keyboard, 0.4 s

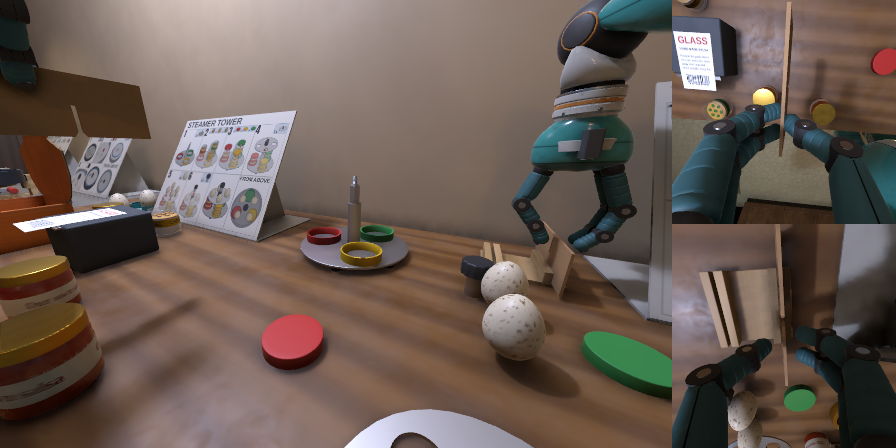R 306 111 307, 5 100 -4, 87 -6 -49, 22, tips 0 -20 145, 12 19 147, -12 19 147. L -274 -65 234, -2 99 12, 87 7 -49, 0, tips 0 6 145, 12 -8 146, -12 -8 146. Base. Head 29 17. Camera 182, 0 30 96, 100 0 0

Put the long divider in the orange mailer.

R> f18
